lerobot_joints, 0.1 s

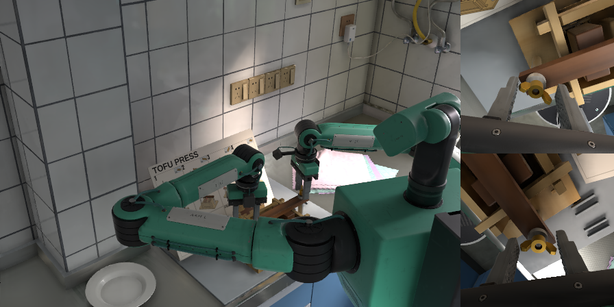R joints 87 13 -84 92 -93 95 -12, 558 40 146, 0 0 -100, 100 1 0, 47. L joints 87 61 -84 127 -90 94 59, 455 264 146, 0 1 -100, -13 -99 -1, 47. Torso joints 584. Base. Camera -687 646 1048, 84 -24 -49, -27 -96 1
{"right_j1.pos": 86.8, "right_j2.pos": 12.7, "right_j3.pos": -84.2, "right_j4.pos": 92.0, "right_j5.pos": -93.2, "right_j6.pos": 95.3, "right_j7.pos": -11.9, "right_grip.pos": 42, "left_j1.pos": 86.7, "left_j2.pos": 61.0, "left_j3.pos": -84.1, "left_j4.pos": 126.9, "left_j5.pos": -89.8, "left_j6.pos": 93.7, "left_j7.pos": 58.5, "left_grip.pos": 42, "t1.pos": 584.3, "forward.pos": 0.0, "left.pos": 0.0, "turn_left.pos": 0.0}

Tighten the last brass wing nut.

{"right_j1.pos": 87.0, "right_j2.pos": 12.9, "right_j3.pos": -84.6, "right_j4.pos": 92.2, "right_j5.pos": -92.9, "right_j6.pos": 94.8, "right_j7.pos": -37.0, "right_grip.pos": 42, "left_j1.pos": 87.4, "left_j2.pos": 61.1, "left_j3.pos": -84.8, "left_j4.pos": 127.0, "left_j5.pos": -89.7, "left_j6.pos": 93.4, "left_j7.pos": 83.9, "left_grip.pos": 42, "t1.pos": 584.6, "forward.pos": 0.0, "left.pos": 0.0, "turn_left.pos": 0.0}
